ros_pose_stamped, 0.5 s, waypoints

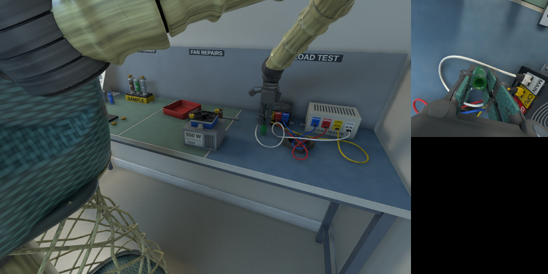R 779 -262 925, -1 0 -100, 97 24 -1, 24. Base. Camera -29 -564 1318, 67 54 -50, 62 -78 -2
pose: {position: {x: 0.7792, y: -0.2617, z: 0.9250}, orientation: {x: -0.615, y: -0.789, z: 0.002, w: 0.004}}
gripper: {position: 0.0240}
base: {forward: 0.0000, left: 0.0000, turn_left: 0.000}

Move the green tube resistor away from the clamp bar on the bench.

pose: {position: {x: 0.7794, y: -0.2621, z: 0.9236}, orientation: {x: -0.615, y: -0.789, z: 0.002, w: 0.004}}
gripper: {position: 0.0422}
